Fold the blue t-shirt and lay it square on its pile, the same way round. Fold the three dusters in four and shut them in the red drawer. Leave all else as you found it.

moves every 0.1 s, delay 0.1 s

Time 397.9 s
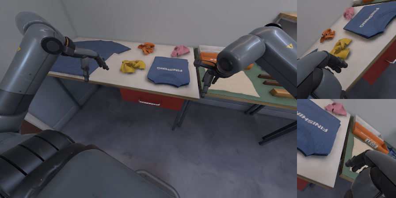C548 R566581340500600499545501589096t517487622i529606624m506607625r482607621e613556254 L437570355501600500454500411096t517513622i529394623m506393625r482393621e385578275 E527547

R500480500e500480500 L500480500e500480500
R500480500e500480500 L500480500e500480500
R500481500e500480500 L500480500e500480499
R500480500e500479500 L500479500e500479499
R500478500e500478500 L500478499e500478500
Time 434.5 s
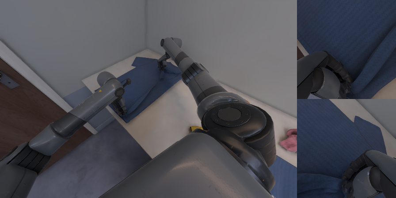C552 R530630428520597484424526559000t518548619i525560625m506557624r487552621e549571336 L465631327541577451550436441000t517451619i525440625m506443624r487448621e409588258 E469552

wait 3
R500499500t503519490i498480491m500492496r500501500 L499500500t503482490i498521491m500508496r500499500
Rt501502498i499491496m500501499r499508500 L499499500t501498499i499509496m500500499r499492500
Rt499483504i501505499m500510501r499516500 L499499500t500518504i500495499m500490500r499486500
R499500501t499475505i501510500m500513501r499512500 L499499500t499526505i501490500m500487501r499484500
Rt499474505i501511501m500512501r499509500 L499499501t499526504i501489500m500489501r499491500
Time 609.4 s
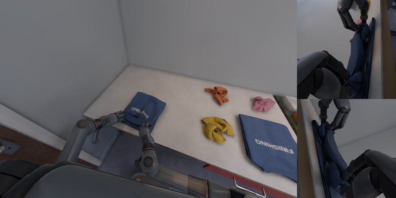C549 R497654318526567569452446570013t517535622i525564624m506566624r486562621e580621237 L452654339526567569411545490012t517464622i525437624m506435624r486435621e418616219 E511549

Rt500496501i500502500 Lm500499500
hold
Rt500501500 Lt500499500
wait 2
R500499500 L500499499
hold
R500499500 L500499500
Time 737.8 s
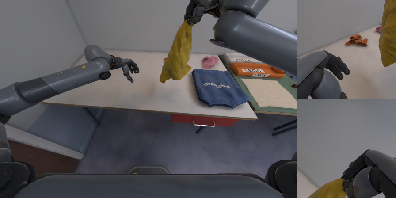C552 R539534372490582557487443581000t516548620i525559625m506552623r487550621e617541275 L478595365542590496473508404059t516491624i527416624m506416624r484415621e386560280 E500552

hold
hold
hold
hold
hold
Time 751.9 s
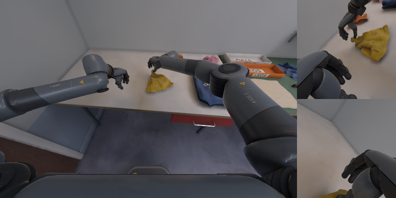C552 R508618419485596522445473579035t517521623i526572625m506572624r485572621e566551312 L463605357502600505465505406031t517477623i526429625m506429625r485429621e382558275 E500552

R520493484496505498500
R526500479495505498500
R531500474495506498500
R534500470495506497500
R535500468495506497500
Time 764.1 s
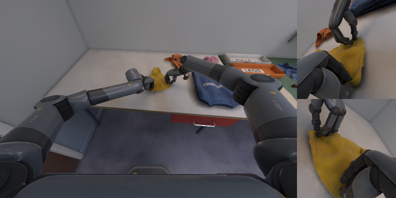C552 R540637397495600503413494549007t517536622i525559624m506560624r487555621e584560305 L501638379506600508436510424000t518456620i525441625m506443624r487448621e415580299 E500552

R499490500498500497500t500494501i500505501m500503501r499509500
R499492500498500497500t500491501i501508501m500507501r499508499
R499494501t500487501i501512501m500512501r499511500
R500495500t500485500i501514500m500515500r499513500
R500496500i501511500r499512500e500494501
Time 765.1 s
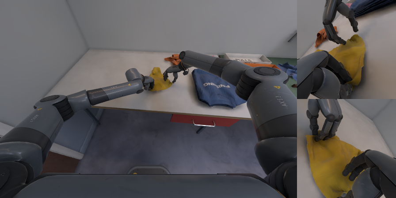C552 R540631397500600501413499549046t517516623i526578625m506578625r485578621e584555306 L501637379506600508436510424000t518456620i525441625m506443624r487448621e415580299 E500552

hold
hold
hold
R497504503t500503500i500498500m500499500r500498500
R494508505t500507500i500496500m500498500
R493510504t500502500i500499500m500499500
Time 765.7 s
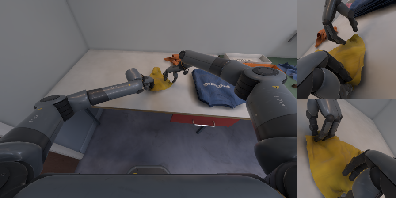C552 R539631398500600500413500549045t517516623i526578625m506578625r485578621e582556307 L501637379506600508436510424000t518456620i525441625m506443624r487448621e415580299 E500552

R495509503t500499500m500499500
R497508502i500501500
R498507502
R499507501
R499506500
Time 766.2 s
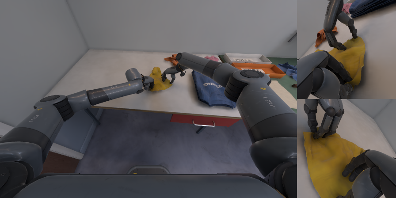C552 R537636399500600500413500549042t517518623i526576625m506576625r485576621e577560308 L501637379506600508436510424000t518456620i525441625m506443624r487448621e415580299 E500552

hold
R500503500
hold
hold
Rt500502500i500498500m500498500r500498500
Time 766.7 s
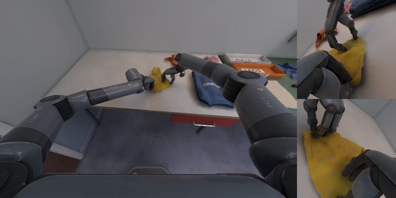C552 R536637400500600500413500549043t517517623i526576625m506576625r485576621e576560309 L501637379506600508436510424000t518456620i525441625m506443624r487448621e415580299 E500552

Rt501507499i500495499r501494500
Rt501515498i499491499m500496499
Rt501519496i499489498m500495499r500495500
Rt501517496i499490498m500494499r500496500
Rt501508499m500495500r500495500
Rt500500501i500498500r500495500
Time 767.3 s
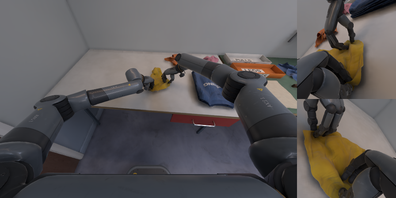C552 R536637400500600500413500549015t518536620i525564623m506570624r485569621e576561308 L501637379506600508436510424000t518456620i525441625m506443624r487448621e415580299 E500552

Rt499495502i500501501r500496500
Ri500501501m500499500r500497500
Rt499495502i500502501m500500501r500499500
Rt499493502i500503501m500499501r500503500
Rt500498501i500502501m500501500r500499500
Rt500503500i500498500m500499500r500497500
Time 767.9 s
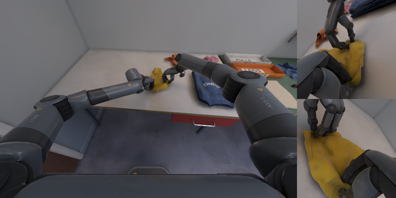C552 R536637400500600500413500549016t517533622i525564624m506567624r486564621e576561308 L501637379506600508436510424000t518456620i525441625m506443624r487448621e415580299 E500552

hold
Rt500502500i500499500
Rr500499500
Rt500498500r500499500
Rt500499500r500499500
Rt501506498i500496499m500497499
Rt502514496i499492498m500495499
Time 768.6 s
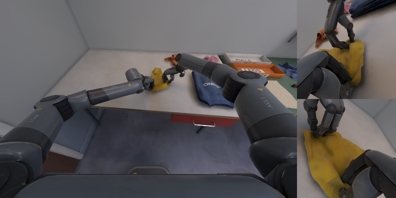C552 R536637400500600500413500549013t517535622i525563624m506566624r486561621e576560308 L501637379506600508436510424000t518456620i525441625m506443624r487448621e415580299 E500552

Rt502518493i499490497m500494498
Rt502518492i499489496m500494498r500499500
Rt503522488i499485494m500493497r500498500
Rt503522489i499484494m500494498
Rt504522488m500494498r500498500
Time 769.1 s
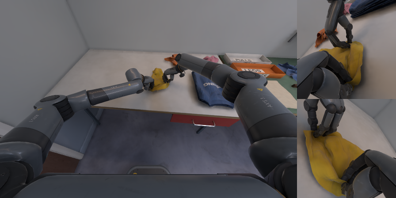C552 R536637400500600500413500549000t518545619i525558623m506559622r486559621e576561308 L501637379506600508436510424000t518456620i525441625m506443624r487448621e415580299 E500552

Rt504523488i499483493m500494498r500498500
Ri499482493m500493498r500498500
Rt504523487r500498500
Rt504524487i498481492m500492497r500498500
Ri498481492m500492497
Ri498480492
Rt504525486r500499500
Rm500491496
Ri498480491r500499500
Rt504526486r500499500
hold
R501501500 L500499501
R501496500501502500500i498479491r500499500 L500494501499501500500
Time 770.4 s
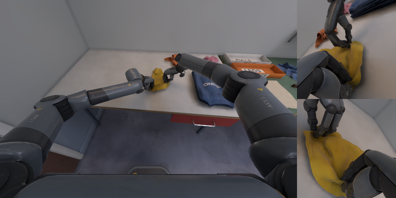C552 R536637400500600500413500549000t517546620i524558624m506558623r487554621e576560309 L501637379506600508436510424000t518456620i525441625m506443624r487448621e415580299 E500552

R500489499501504501500m500490496 L499488501499502501500
R500482499501504502500t505526485 L499482501499503501500
R501479499501504502500 L499479500498503501500
R501478498502505502500t505527485i498478490r500499500e516482495 L498478500498503501500
R501477498502505502500e516481494 L498477501499503501500
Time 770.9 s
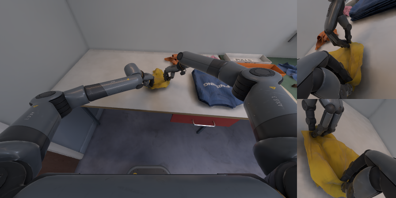C552 R537631399498600502416497554000t517546620i524558625m506558624r487553621e583556307 L500630380505600505433507426000t518456620i525441625m506443624r487448621e414575300 E500552

R502473496501506502500e517478493 L496474500500504500500
R501470493501508502500m500489495e518474490 L496470500501505499500
R501467489502509502500e521470487 L495468499502506498500e489482500
R501465486502508502500t505527484e520468484 L494465498502506498500
R500463483502508503500e518465482 L494463498502506498500
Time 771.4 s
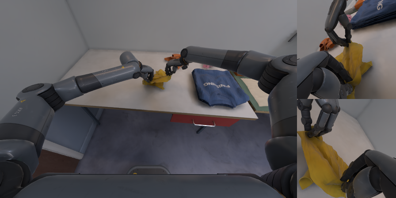C552 R537616396495600505424492565000t517546621i524558625m506558624r487552621e593542301 L498616380506600506427508432000t518456620i525441625m506443624r487448621e410567301 E500552

R500464481502509503500e517466479 L494463497501506498500
R500464481502509502500 L495463498501506498500
R500464482501508502500 L496464497502506498500
R500465483501507502500 L496465497502505498500
R500467485501506501500 L497466497501504498500
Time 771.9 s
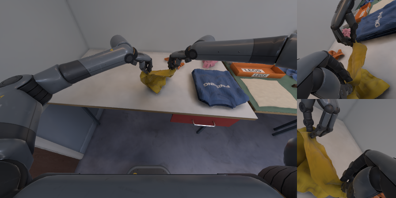C552 R538596387492599511436486575000t517546621i524558625m506558624r487552621e601525291 L496596379510599508421513440000t518456620i525441625m506443624r487448621e406558300 E500552

R500467485501505501500e508483482 L498467496500503498500
R499467485501504501500e508484481 L498468496501503498500
R499468485502504501500e508488482 L498468495501503499500
R499468484501505501500e508491482 L497468495501503499500
R500468484501505501500e508492482 L497468495501504498500
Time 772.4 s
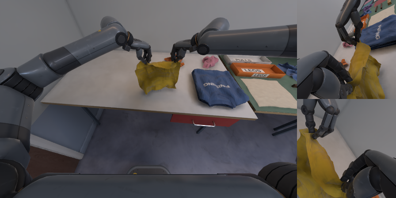C552 R537578379491598515443483581000t517546621i524558625m506558624r487552621e606517280 L495578377514599509418517446000t518456620i525441625m506443624r487448621e404552299 E500552

R499468485501504501500e507492483 L498468494501504498500
R499469485502504501500e506493484 L498468494501503499500
R499471485501504501500 L497471494501503499500
R499482490 L498482497
R499494497500501500500
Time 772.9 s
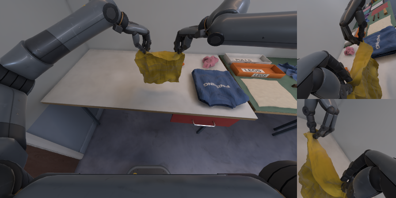C552 R537561371490598518451479585000t517546621i524558625m506558624r487552621e610513271 L493561374518598511415521451000t518456620i525441625m506443624r487448621e403546299 E500552

hold
R500501501 L500501501
hold
hold
L500499499
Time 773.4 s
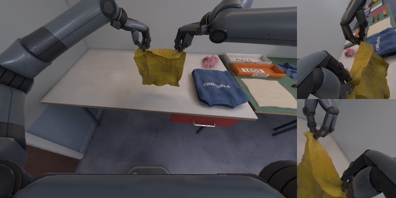C552 R537560370490598518452479585000t517546621i524558625m506558624r487552621e610513270 L493560374518598510415521452000t518456620i525441625m506443624r487448621e403546299 E500552

hold
hold
hold
hold
hold
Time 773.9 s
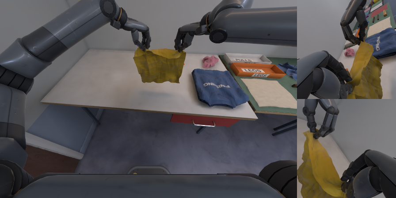C552 R537560370490598518452479585000t517546621i524558625m506558624r487552621e610513270 L493560374518598510415521452000t518456620i525441625m506443624r487448621e403546299 E500552

hold
hold
hold
hold
hold
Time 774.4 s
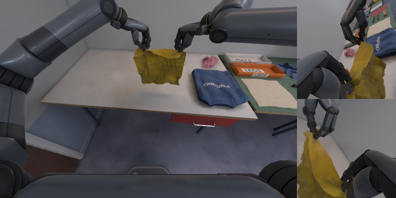C552 R537560370490598518452479585000t517546621i524558625m506558624r487552621e610513270 L493560374518598510415521452000t518456620i525441625m506443624r487448621e403546299 E500552

hold
hold
hold
hold
hold
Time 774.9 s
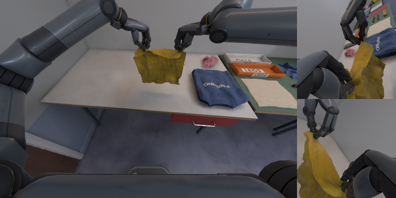C552 R537560370490598518452479585000t517546621i524558625m506558624r487552621e610513270 L493560374518598510415521452000t518456620i525441625m506443624r487448621e403546299 E500552

hold
hold
hold
hold
hold
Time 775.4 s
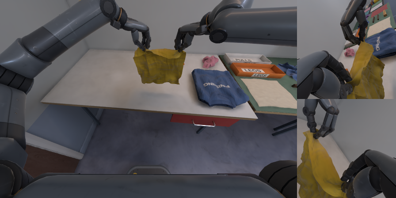C552 R537560370490598518452479585000t517546621i524558625m506558624r487552621e610513270 L493560374518598510415521452000t518456620i525441625m506443624r487448621e403546299 E500552

hold
hold
hold
hold
hold
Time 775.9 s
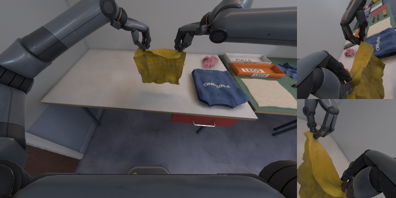C552 R537560370490598518452479585000t517546621i524558625m506558624r487552621e610513270 L493560374518598510415521452000t518456620i525441625m506443624r487448621e403546299 E500552

hold
hold
hold
hold
hold
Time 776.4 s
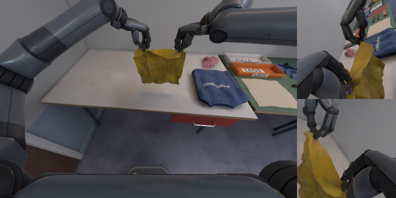C552 R537560370490598518452479585000t517546621i524558625m506558624r487552621e610513270 L493560374518598510415521452000t518456620i525441625m506443624r487448621e403546299 E500552

hold
hold
hold
R502504522500499500500 L503502522
R505509543499499500500 L505504543499499500500
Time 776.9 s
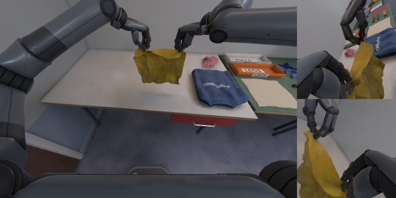C552 R537560374490598518451479585000t517546621i524558625m506558624r487552621e609513274 L494560378518598511415521452000t518456620i525441625m506443624r487448621e406546302 E500552

R505515549498498500500 L506508549498498501500
R504516543e480505529 L505511543
R503515532500499499500e483506524 L504510532500498501500
R503513522500498499500e487508519 L503509522
R502515515500498499500 L501511514501498501500
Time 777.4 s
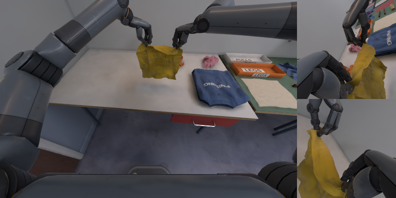C552 R539568392490598515449482584000t517546621i524558625m506558624r487552621e601515285 L495564396516598509416518449000t518456620i525441625m506443624r487448621e420545308 E500552

R501518510500499499500 L501515509500498501500
R500520501499499499500 L500518502499498502500
R499521493499500499500 L500520494e491506498
R499522486499500499500 L499521486500500502500
R498522482498500499500 L497522481499500502500
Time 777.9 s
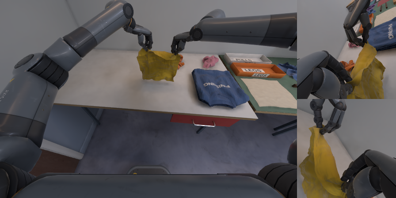C552 R539578394492599513447484583000t517546621i524558625m506558624r487552621e599519289 L496574398513599508417516447000t518456620i525441625m506443624r487448621e423547309 E500552

R498523480 L497523480499500502500
R498523480498500499500 L498523481499500502500
R498523479498500499500e505498494 L498522480
R498522478498500499500 L498521477499500501500
R497520476 L497521476499500502500
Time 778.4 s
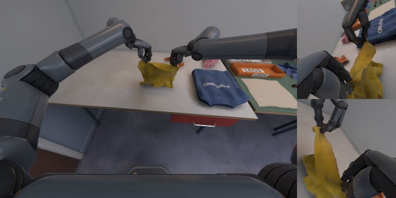C552 R538591383494599510446488584000t517546620i524558625m506558624r487552621e602519286 L495586387510599507416512447000t518456620i525441625m506443624r487448621e413553305 E500552

R497521475499500499500 L497521476499500502500
R498521476498500499500 L498521476499500501500
R498521476498500499500 L498521476498500501500
R498520477 L498520477e487503491
R497520477499500499500 L498519478499500502500
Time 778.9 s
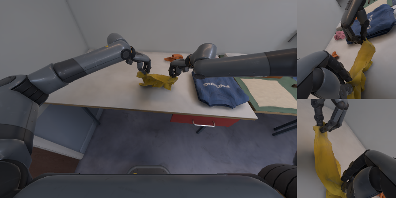C552 R537602370495600507446491584000t517546620i524558625m506558624r487552621e607522283 L493598374508600505416509446000t518456620i525441625m506443624r487448621e404558299 E500552

R498520477 L497519477
R498519478499500500500 L497519478
R498519478498500500500 L497519478499500501500
R497519477 L498519478
R498518477499500499500 L498518477499500501500
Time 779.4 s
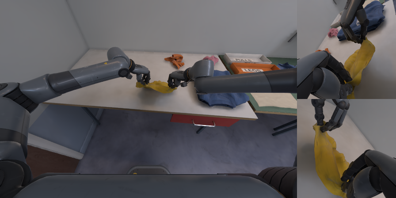C552 R536612358496600505446493584000t517546620i524558625m506558624r487552621e612528279 L492608362506600503416507446000t518456620i525441625m506443624r487448621e398561294 E500552

R499516479499500499500 L498516479
R499510487 L498510487500500501500t504472485
R499504495
hold
Lm500512495
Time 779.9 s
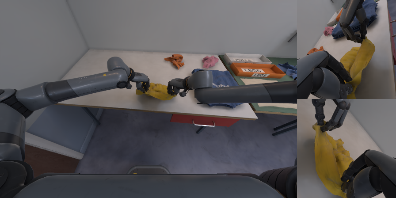C552 R535618350497600504446495584000t517546620i524558625m506558624r487552621e615533277 L491613354505600503416505446000t518456621i525441625m506443624r487448621e394563290 E500552

Lr500501500
Lm500512494
Lt504472484i498524489
Re502505499
Re505514497
R501500500e508520494
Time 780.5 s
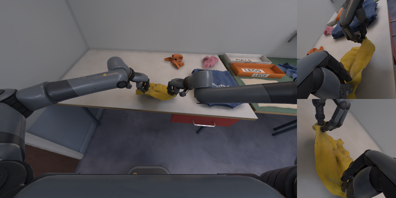C552 R535618350497600504446495584000t517546620i524558625m506558624r487552621e615534277 L491614354505600503416505446000t518456621i525441625m506443625r487449621e394563290 E500552

Re507522494
R501500500e505522495
Re506522494 L500499500
Re504522495
Re503523495
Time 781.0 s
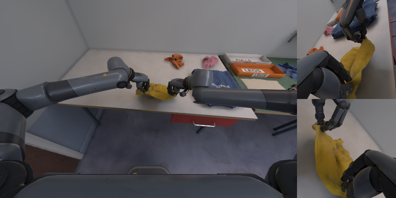C552 R535618350497600504446495584000t517546620i524558625m506558624r487552621e618545274 L492614354505600503416505446000t518456621i525441625m506443625r487449621e394564290 E500552

Re502526495
Re501528495
R501500500e501529493
Re499531493
Re497533493
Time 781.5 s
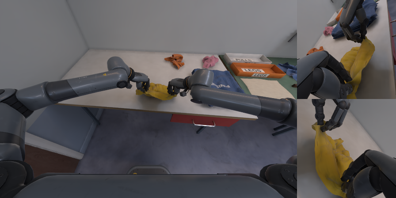C552 R535618350497600504446495584000t517546620i524558625m506558624r487552621e620559271 L492613354505600503416505446000t518456621i525441625m506443625r487449621e394563290 E500552

Re494537493
R501500500500501499500e492539492
R501500500e489539492
Re486541491
Re482542491
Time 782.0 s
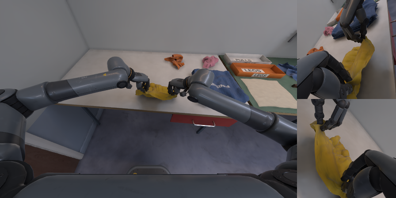C552 R535618350497600504446495584000t517546620i524558625m506558624r487552621e616578267 L492613354505600503416505446000t518456621i525441625m506443625r487449621e394563290 E500552

R500498499e479539492 L500498499
R500489497501500500500e487522495 L499489497
R500479494e498503499 L498479494501500499500
R500473492502500500500 L498473492
R499471492 L499472492501500499500
